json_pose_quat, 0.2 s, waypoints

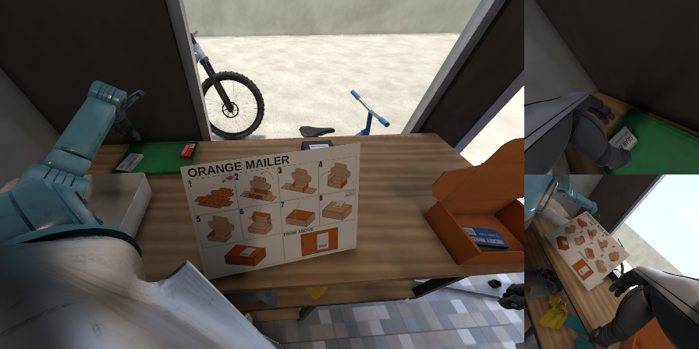R 396 -241 202, 12 27 -96, 40 87 30, 73, tips 15 3 124, 21 91 125, 4 91 126. L 311 803 136, 22 9 -97, 31 -95 -2, 60, tips 15 -9 125, 21 -84 125, 4 -85 125. Base. Head 38 46. Camera 135 49 555, 55 43 -72, 61 -79 0
{"right": {"position": [0.396, -0.241, 0.202], "rotation": [0.031, 0.214, 0.965, 0.146], "gripper": 0.073, "thumb": [0.015, 0.003, 0.124], "index": [0.021, 0.091, 0.125], "middle": [0.004, 0.091, 0.126]}, "left": {"position": [0.311, 0.803, 0.136], "rotation": [0.029, -0.981, -0.153, -0.118], "gripper": 0.060, "thumb": [0.015, -0.009, 0.125], "index": [0.021, -0.084, 0.125], "middle": [0.004, -0.085, 0.125]}, "base": [0.000, 0.000, 0.000], "head": [0.661, 0.805]}

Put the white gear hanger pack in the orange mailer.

{"right": {"position": [0.397, -0.240, 0.202], "rotation": [0.029, 0.215, 0.965, 0.148], "gripper": 0.072, "thumb": [0.015, 0.002, 0.124]}, "left": {"position": [0.292, 0.841, 0.072], "rotation": [0.031, -0.962, -0.245, -0.117], "thumb": [0.015, -0.010, 0.124]}, "base": [0.000, 0.000, 0.001], "head": [0.658, 0.805]}
